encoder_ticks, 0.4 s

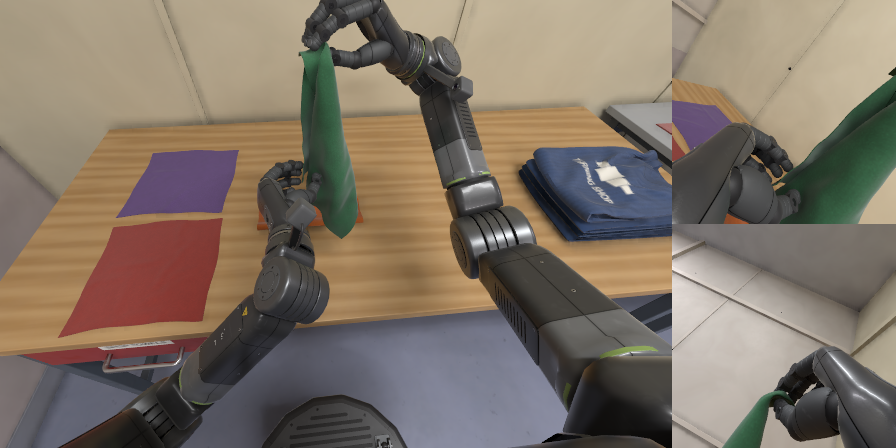R joints 63 8 -14 64 136 -84 -58, 490 -28 1245, -33 92 -20, -7 19 98, 0, tips 16 47 121, 21 60 126, 4 57 124, -13 54 122, -28 56 109. L joints 23 7 -51 126 -47 -78 124, 470 3 1061, 82 -55 -18, -57 -81 -14, 21, tips 15 -31 123, 21 -65 125, 4 -67 125, -13 -64 122, -28 -66 110. Torso joints 302. Base. Head -6 49. Camera 86 -8 1388, 63 -7 -77, -10 -99 0
2759,2140,1885,2777,3592,1090,1394,0,16,47,121,21,60,126,4,57,124,-13,54,122,-28,56,109,2310,2126,1463,3483,1514,1164,3460,21,15,-31,123,21,-65,125,4,-67,125,-13,-64,122,-28,-66,110,302,0,0,2048,1983,2601

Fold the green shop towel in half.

2759,2140,1885,2777,3592,1090,1394,0,18,60,115,20,47,121,4,53,122,-13,54,122,-28,56,109,2303,2118,1454,3482,1493,1158,3462,0,17,-51,117,21,-53,122,4,-59,123,-13,-61,122,-28,-62,110,302,0,0,2048,1983,2601
